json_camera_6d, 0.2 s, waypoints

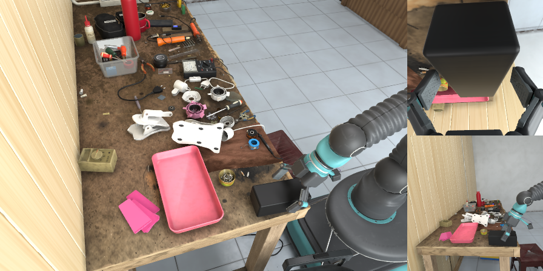R 217 162 839, -51 65 56, 21 72 -66, 96. Camera 765, 3 -68 -73
{"arm": {"position": [0.217, 0.162, 0.839], "rotation": [0.833, 0.223, 0.507, 0.207, 0.723, -0.659], "gripper": 0.096}}

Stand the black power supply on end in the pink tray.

{"arm": {"position": [0.211, 0.179, 0.855], "rotation": [0.833, 0.214, 0.510, 0.217, 0.720, -0.659], "gripper": 0.096}}
